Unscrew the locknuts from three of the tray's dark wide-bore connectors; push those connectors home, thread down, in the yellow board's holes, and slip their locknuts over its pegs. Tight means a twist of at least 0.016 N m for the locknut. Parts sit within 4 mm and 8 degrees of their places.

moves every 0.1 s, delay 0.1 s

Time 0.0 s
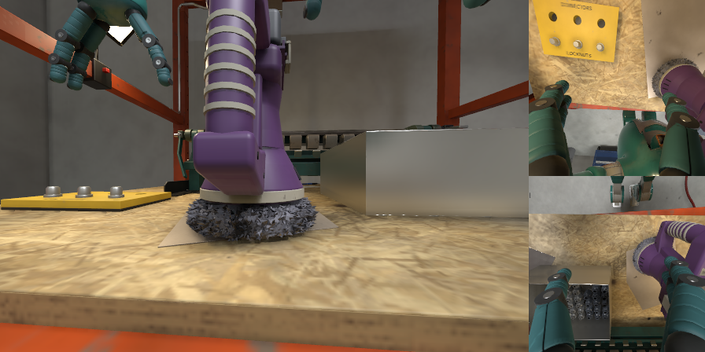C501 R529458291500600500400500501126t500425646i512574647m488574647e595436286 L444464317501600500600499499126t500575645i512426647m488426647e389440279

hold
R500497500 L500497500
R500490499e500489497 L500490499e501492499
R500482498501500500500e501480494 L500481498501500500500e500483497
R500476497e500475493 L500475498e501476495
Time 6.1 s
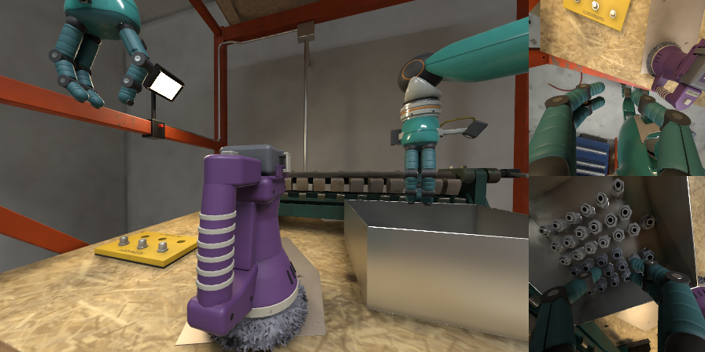C501 R574511337500600500436500423038t500470645i512525646m488525646e607463270 L444472313501600500600499499035t500528646i512476646m488476646e395448268

Rt500500501
Ri500503501m500503501
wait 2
R499506501t500503499i500498500m500498500
R498514502t500507498i500496499m500496499
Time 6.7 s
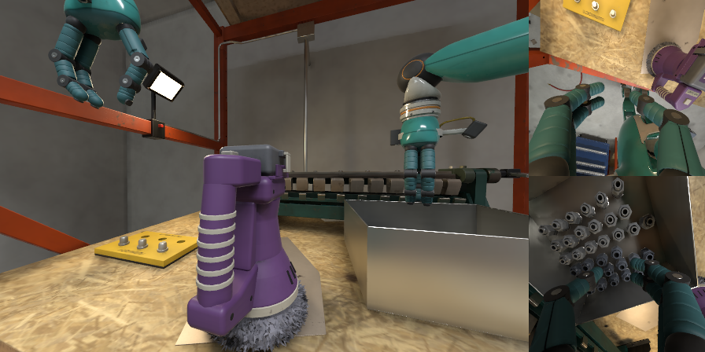C501 R574511337500600500436500423038t500472646i512526647m488527647e607463270 L444472313501600500600499499035t500526646i512475646m488475646e395448268

R498524503t500503500i500499500m500499500
R498530504t500505499i500497499m500497499
R498534503t500498501i500500501m500500501
R498533502
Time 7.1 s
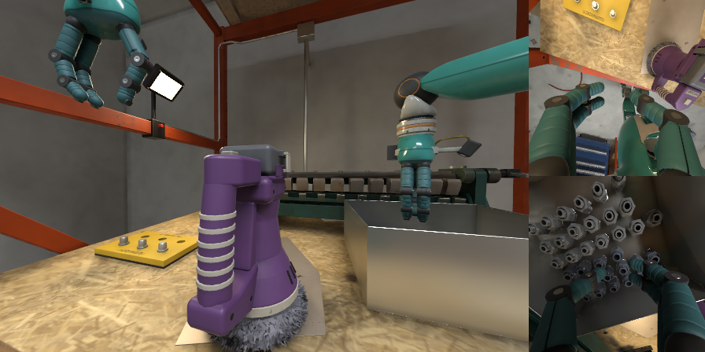C501 R573520338500600500436500423031t500476645i512524646m488524646e606468271 L444472313501600500600499499035t500526646i512475646m488475646e395448268

R499526501e501508501
R500517500e501504500
R500509500
R500504500
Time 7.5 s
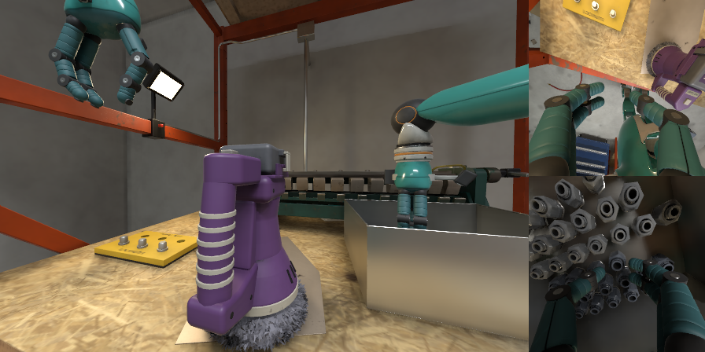C501 R573532339500600499436500423033t500475646i512524647m488524647e607472272 L444472313501600500600499499035t500526646i512475646m488475646e395448268

hold
R500501500
hold
hold
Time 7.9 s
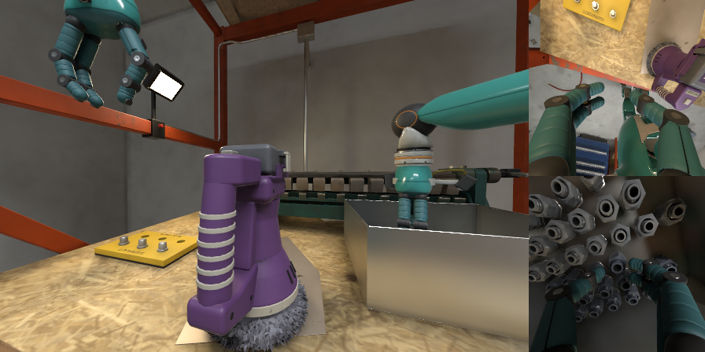C501 R573533339500600500436500423033t500474646i512524647m488524647e607473272 L444472313501600500600499499035t500526646i512475646m488475646e395448268

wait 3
R500501500500499500500
R500503500500497500500
R500505499500497500500
R500506499
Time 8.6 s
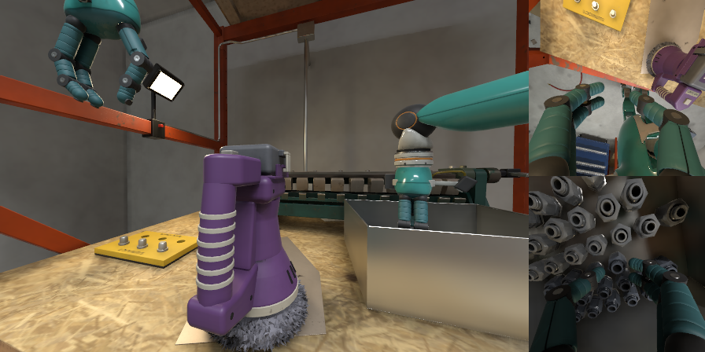C501 R573534339500600500438500421033t500474646i512524647m488524647e607473272 L444472313501600500600499499035t500526646i512475646m488475646e395448268

R501506500
R500505501
R500505500
R500506500
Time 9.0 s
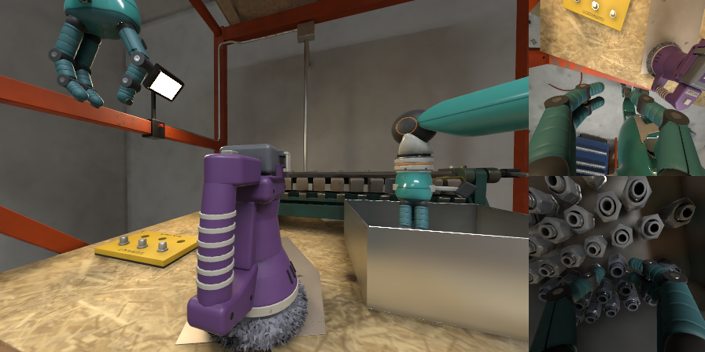C501 R573536339500600500439500421033t500474646i512524647m488524647e607475272 L444472313501600500600499499035t500526646i512475646m488475646e395448268

R500506500
R500506500
R500506500
R500505500
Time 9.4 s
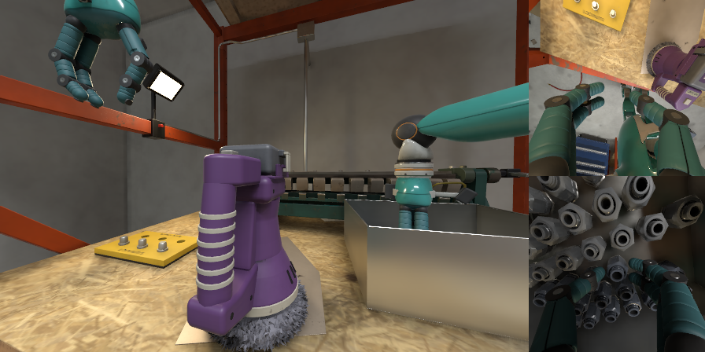C501 R573539339500600500439500421033t500474646i512524647m488524647e607476272 L444472313501600500600499499035t500526646i512475646m488475646e395448268

R500504500
hold
hold
Rt500505500i500495500m500495500
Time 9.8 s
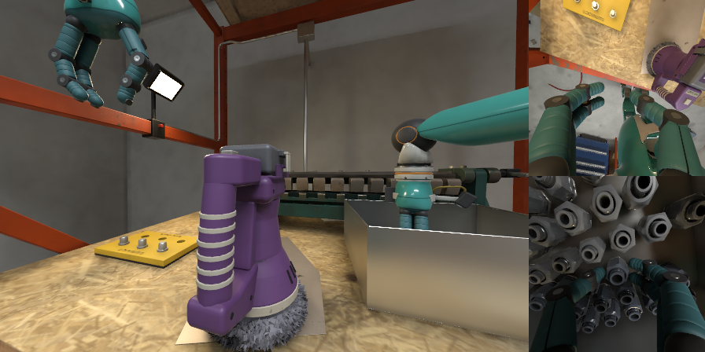C501 R573541339500600500439500421033t500474646i512524647m488524647e607477272 L444472313501600500600499499035t500526646i512475646m488475646e395448268

Ri500494500m500494500
Rt500506500i500494500m500494500
Rt500503500i500494500
Rt500500499i500494499m500499499
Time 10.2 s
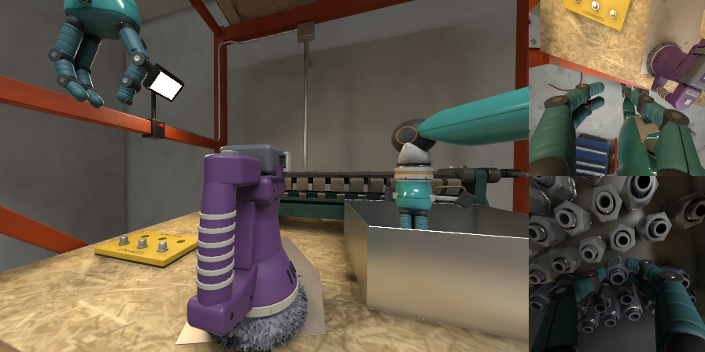C501 R573541339500600500439500421025t500478646i512519647m488521648e607477272 L444472313501600500600499499035t500526646i512475646m488475646e395448268

Rt500506498i500495498m500494498
Rt500517493i500489495m500487495
Rt500522491i500487494m500484494
Rm500484494
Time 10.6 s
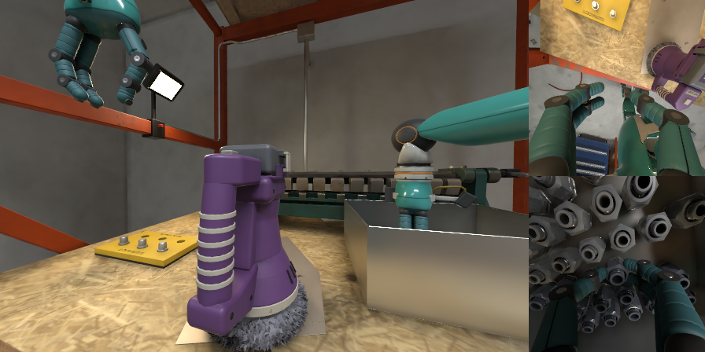C501 R573541339500600500439500421022t500479646i512516647m488519647e607477272 L444472313501600500600499499035t500526646i512475646m488475646e395448268

hold
Rm500483494
Rt500519493
hold
R500499500
R500495500 L500500500500498498500
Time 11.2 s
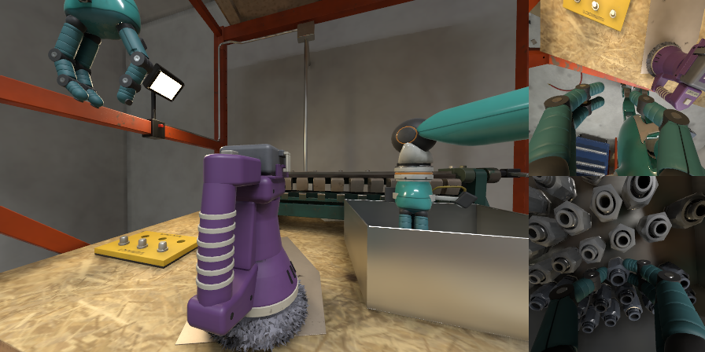C501 R573541339500600500439500421021t500480645i512516646m488519647e607477272 L444472313501600500600499499035t500526646i512475646m488475646e395448268

R500490500 L501500500499496496500e497497496
R500481500 L501500501498494494500e496493493
R500472500 L502500501497490491500e494493491
R500463500 L504501502495485486500
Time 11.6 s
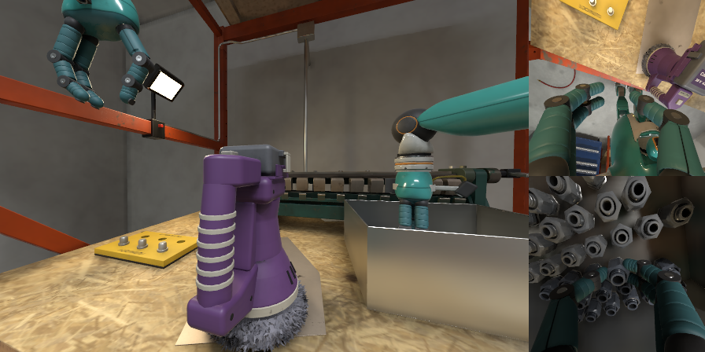C501 R573534339500600500439500421021t500480645i512516646m488519647e607475272 L445472313508600498599492507035t500526646i512475646m488475646e393447266

R499454500 L505501502493481482500e488505493
R496449498500500501500 L505502503490480480500e487508493
R491446496501500503500 L505501502487479479500
R483447493501500505500 L506500502486479480500
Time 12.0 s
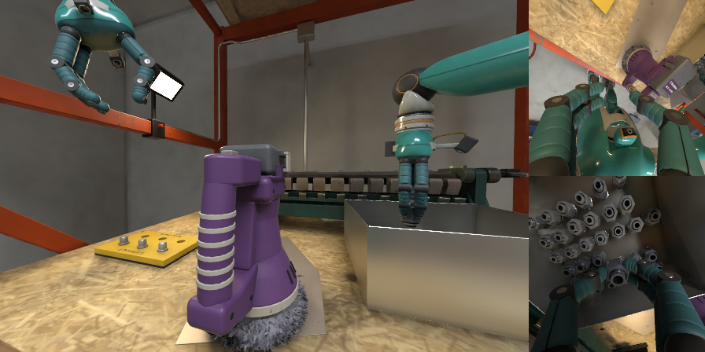C501 R572513338498600501439499421020t500480645i512516646m488519647e606466271 L448472314537593491588469537035t500526646i512475647m488475647e389448263

R475452489501500508500e497479497 L506502502485481481500
R467455486502500510500 L506502502485483482500
R462458483503500512500t500520491i500487495m500482493 L505501502485485484500
R459458482503500513500 L505501502483486484500
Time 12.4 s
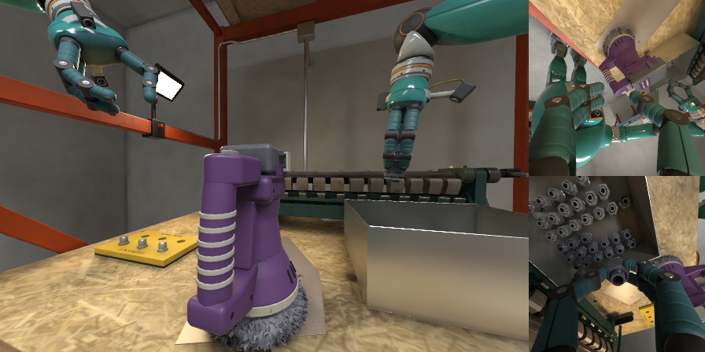C501 R559492333486599504439494421020t500480645i512516646m488519647e605457270 L451472315564576486562460567035t500526646i512475647m488475647e384454261

R459461482503500514500t500523490i500485494m500480492 L506502501482487484500
R456463483503500516500t500524490i500484494m500479492e499491497 L507503502480488483500
R455467483503500517500t500525488i500483493m500478491e500493497 L507502502477488482500
R452470483504500519500t500526488i500482493m500477491e501497498 L508503502474489481500
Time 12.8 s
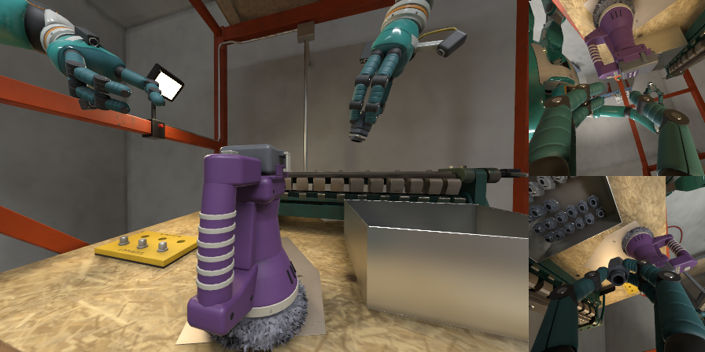C501 R539475325464593509441485420020t500481645i512516646m488519647e605453268 L455472315583552481538471588035t500526646i512475647m488475647e380460259

R450474484504500520500 L509503502472490481500
R448477484505499522500 L510503502469492480500
R448484486505499523500 L510503502468495479500
R447491487506500524500e504516503 L511504502466498478500
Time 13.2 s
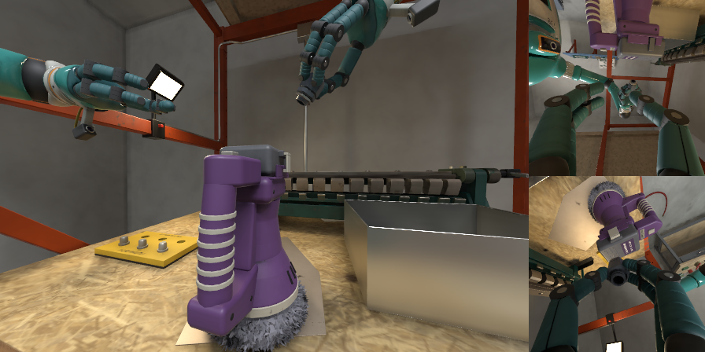C501 R516464318438577514448473418020t500481645i512516646m488519647e605454268 L459472316596515478522506597035t500526646i512475647m488475647e378469259

R447498489506500525500e503519504 L512503502466501478500
R452503492505500524500 L514501501470503480500
R459507494504500521500 L515500500475504484500
R470506495504500516500 L514498499484503489500
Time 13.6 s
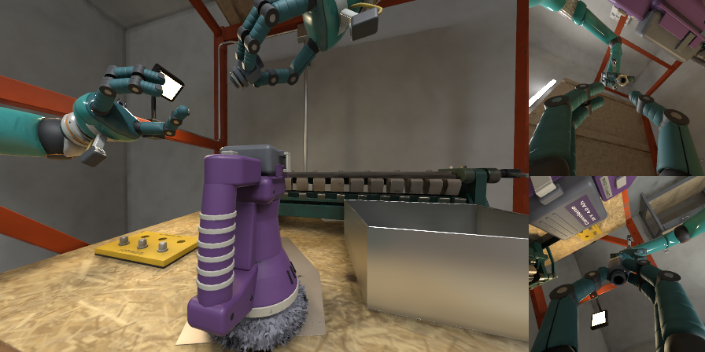C501 R496462314417553519458464417020t500481645i512516646m488519647e606462270 L463472317595478478530540587035t500526646i512475647m488475647e379482261

R480504496503500511500 L512497498491502494500
R489502498502500506500 L509497497
R495501499 L506498498499500499500
R498501500500499501500 L503499500
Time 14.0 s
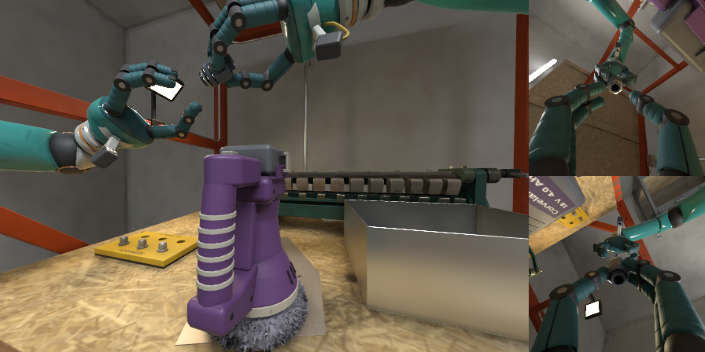C501 R486463312409537521464461415020t500481645i512516646m488519647e604468272 L468470316591464479538551578035t500526646i512475647m488475647e380486263

hold
hold
hold
hold
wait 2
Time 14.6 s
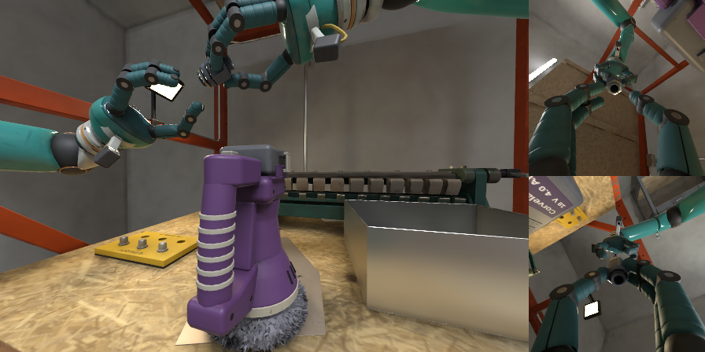C501 R485464312409536520465461415020t500481645i512516646m488519647e604469273 L469470316591464480538551577035t500526646i512475647m488475647e380486263

R500500500495503501500 L501500500506498499500
R500500500487506503500e502493498 L501499500513495497500
R500500500478509505500 L502499500522492495500
R500500500469512507500 L503499500531488493500
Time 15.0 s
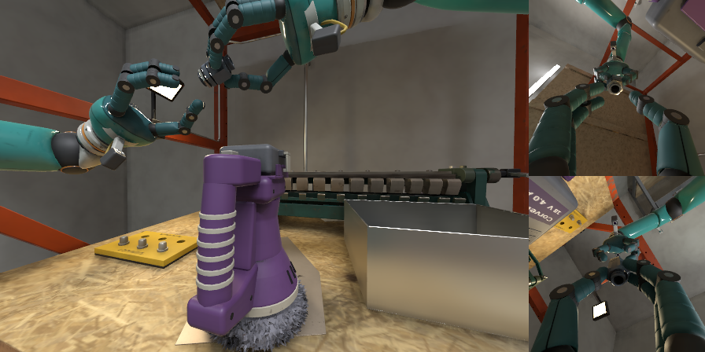C501 R485464312409536521462449423020t500481645i512516646m488519647e605467272 L469470316591464479535538586035t500526646i512475647m488475647e380487263

R500500500460515510500e502489496 L503497500539485491500
R500500500454518511500 L504498500544483490500
R500500499452519511500 L504497500546482490500
R500500499453518511500e501486495 L504498500545482490500e505514501
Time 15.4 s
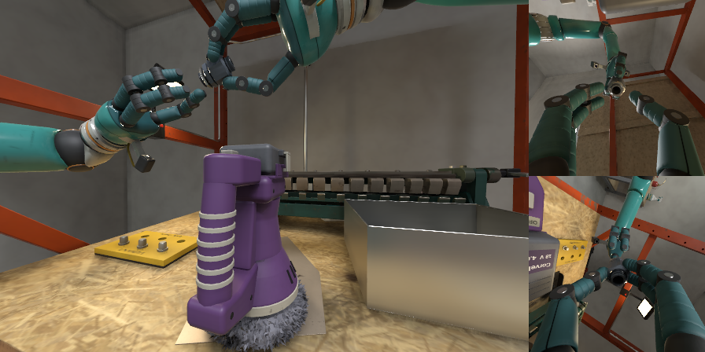C501 R485463312409536521460411479020t500481645i512516646m488519647e605462271 L471469316591464479513477597035t500526646i512475647m488475647e381493263

R500500500457517510500 L504498500542484491500e505512501
R500499500464514508500 L504498500535487492500e505512502
R500501500474510506500 L502499501525490494500e504510502
R500500501484507504500 L501499501516494496500
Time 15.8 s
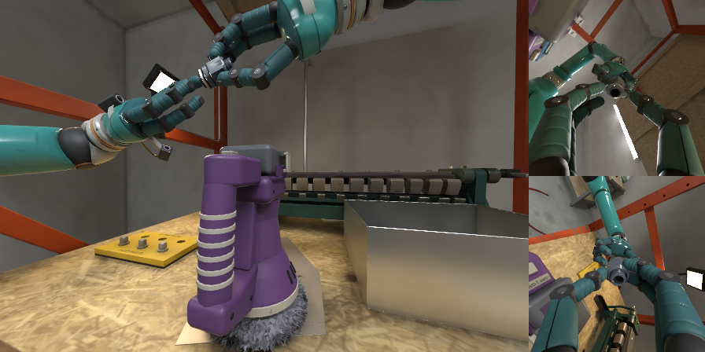C501 R485464312409536521475413542020t500481645i512516646m488519647e606457269 L472468316591464479487428568035t500526646i512475647m488475647e383499264

R500499500492503502500 L501498500508497498500
hold
L500500500500500500500
R500500500500500500500
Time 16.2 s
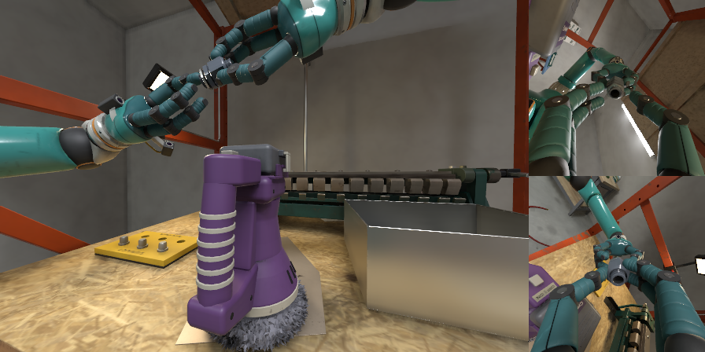C501 R485464312409536521479417552020t500481645i512516646m488519647e606456268 L472468316591464479482422559035t500526646i512475647m488475647e384501264

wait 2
R500500500494502501500 L500500499506498499500
R500500500487505503500 L500500499513495497500
R500500500478509505500 L501500499521492495500
R500500500469513507500 L501500498530489493500
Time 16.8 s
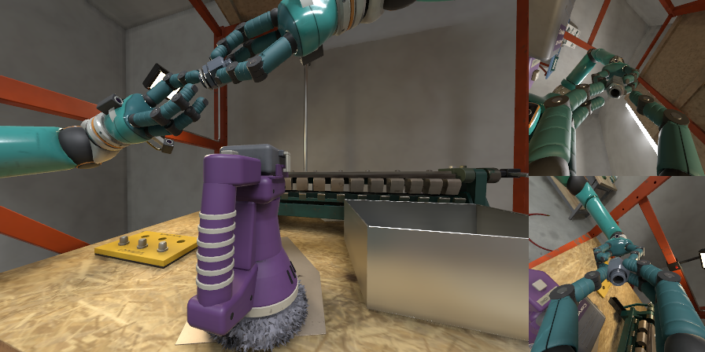C501 R485464312409536520483422561020t500481645i512516646m488519647e606455268 L472468316591464479478417551035t500526646i512475647m488475647e384502264

R500499499460516509500e500484493 L501500497539485491500
R500499499455518511500 L501500497544483490500
R500500500453519511500 L502499497546483490500e508517499
R500501501453518511500e497484494 L502501497546483490500
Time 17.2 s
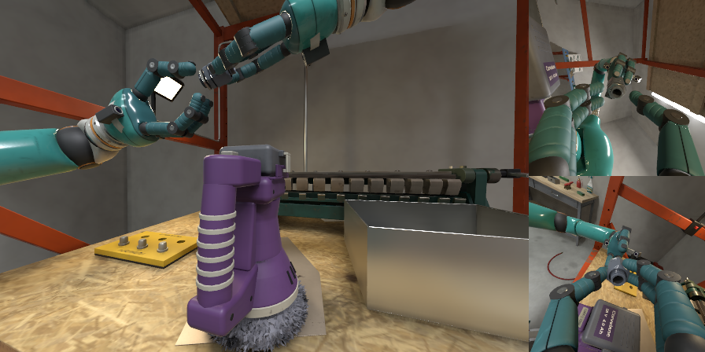C501 R485464312409536521509468594020t500481645i512516646m488519647e606449266 L473468315591464479462408493035t500526646i512475647m488475647e387509263

R500500501458517510500e498489496 L501500498541484490500
R500499500465514508500i500483493m500476490 L501499498534487492500
R500501500473510506500e500501501 L501501499525490494500
R500498500484507504500 L500498499516494496500
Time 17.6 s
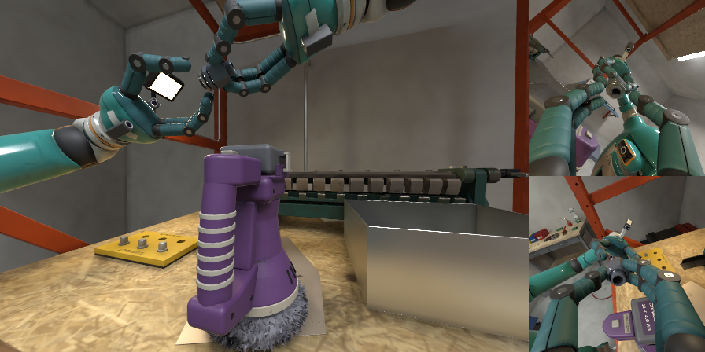C501 R485464312409536521533533589020t500481645i512516646m488519647e605444264 L473468314591464479460437433035t500526646i512475647m488475647e392516263

R500501500492503502500 L500500499508497498500
hold
R500500500
hold
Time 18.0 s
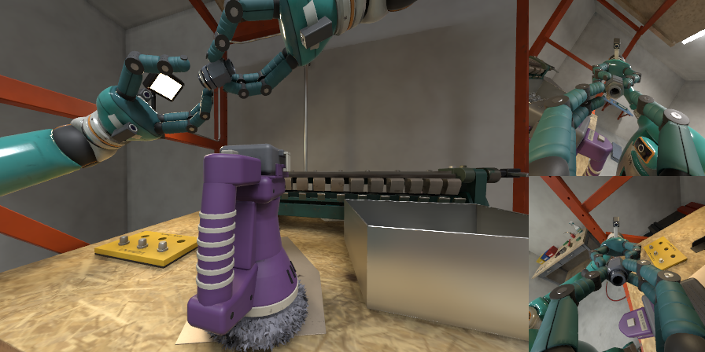C501 R485463312409536521537547580020t500481645i512516646m488519647e605444264 L473467314591464479462450422035t500526646i512475647m488475647e393518263

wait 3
L502499500500499501500
L504499499500499502500
L505498498500499503500
L506498498499499502500t500495500i500504500m500504500
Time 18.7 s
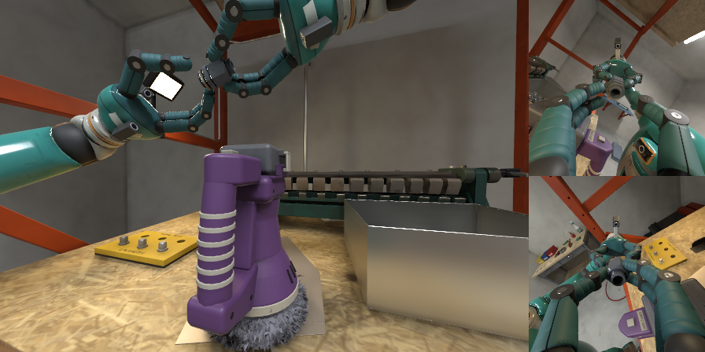C501 R485463312409536521537547580020t500481645i512516646m488519647e605444264 L474467314592465480464449422035t500526646i512475647m488475647e392518263

L506497498499499501500i500505500m500505500
L504498499t500495500
L502499500t500495500i500505500m500505500
Lt500496500i500499500m500505500
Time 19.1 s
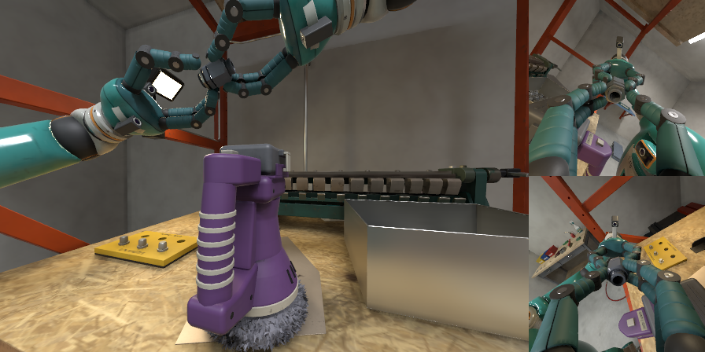C501 R485463312409536521537547580020t500481645i512516646m488519647e605444264 L476466313593467482466448422028t500522646i512478647m488478647e392517263

Lt500498499i500501499m500501499
Lt500495498i500504499m500502499
Lt500496498
Lt500497499
R500500500502500500500 L500500500499501500500t500496499i500504499m500504499
R500500500511496498500 L500500500489504503500t500495499i500505499
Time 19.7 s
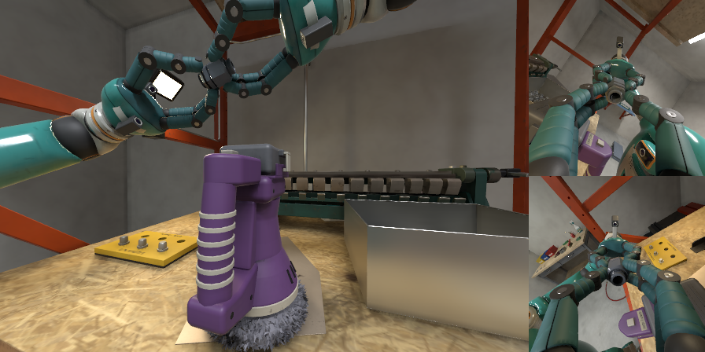C501 R485463312409536521537547580020t500481645i512516646m488519647e605444264 L476466313593467482466448422022t500519645i512480646m488480646e392517263

R500500500523492495500 L500499500477508505500m500505499
R500500500536487492500 L500499500464513508500t500495498e489481500
R500500499547483489500 L499499500453517510500t500495498m500506499
R500500499551481488500 L499498501449518511500t500494498i500505498m500506498
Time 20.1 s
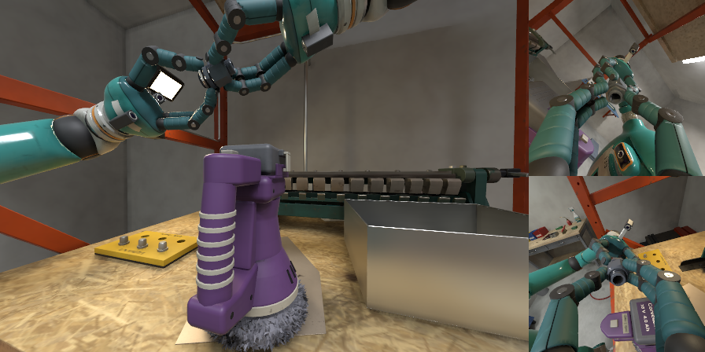C501 R485464312409536521528515595020t500481645i512516646m488519647e606448265 L476466313593468481462423449021t500518645i512480646m488480646e389512263

R500502500552481488500e502518506 L500499501447519512500t500493498i500506498m500507498
R500501501553481489500 L500499501447519512500
R500501500553480488500e501518506 L499499501447519511500e492476502
R500502500552481488500 L500500502447519511500
